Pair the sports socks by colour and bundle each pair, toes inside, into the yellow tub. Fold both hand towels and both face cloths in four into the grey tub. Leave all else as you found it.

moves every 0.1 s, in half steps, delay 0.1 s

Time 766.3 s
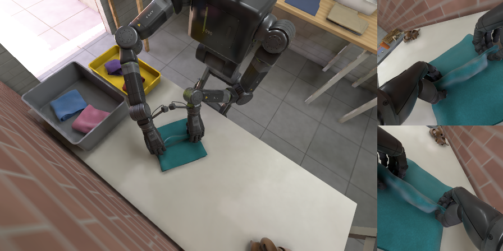C565 R481717322512599502542496409011t518540620i521565624m504566624r487567622l473568609e447640411 L517716336490599493468504595028t515473624i521431625m504431625r488431621l473429609e584695390

Rt499506498r500496500l500497500 Lt501484496i500508498m500504499r500504501l500505500
Rt499502500i500495499m500497500r500496500l500497500 Lt502476492i500512497m500506498r500504500l500504500
Rt499503499 Lt502477492i500512497m500507498r500504500
Rt499507498i500493499m500496500 Lt502481492i500511497m500506498r500504500l500502500
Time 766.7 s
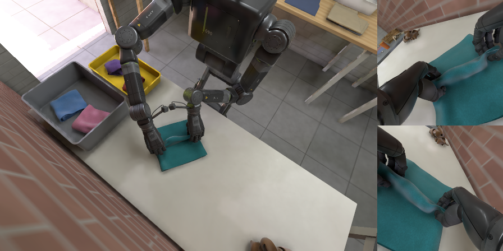C565 R481717322512599501542496409011t518538622i521564625m504565624r487564622l473564609e447640411 L517716336490599493468504595012t517462622i521437624m504434624r488434622l473434609e584695389

Rt499512496i500491498m500495499r500497499l500499500 Lt502479491i499512496m500507498r500504500l500502500
Rt501522490i499485495m500493498l500499500 Lt502476489i499514496m500508498r500504500l500502500
Rt501524489i499484494m500492497r500497500l500498500 Li499514495r500505498l500502500
Rt501524488m501492497r500497500l500498500 Lt502475488i500515495m501508498l500502500
